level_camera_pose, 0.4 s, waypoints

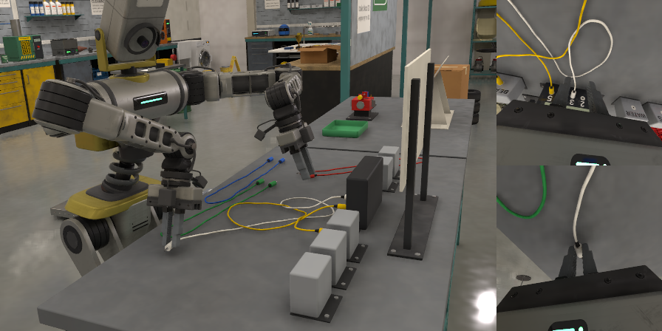R -189 463 1003, -12 94 -32, 94 0 -35, 12. L 135 395 1238, 31 94 -14, 42 0 91, 31. Base. Camera 491, -1 29 96, 100 4 0
R453616501488594468594500465012 L534599560531594486542500591031 B500500500

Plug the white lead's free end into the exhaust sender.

R456606498495594466599500485000
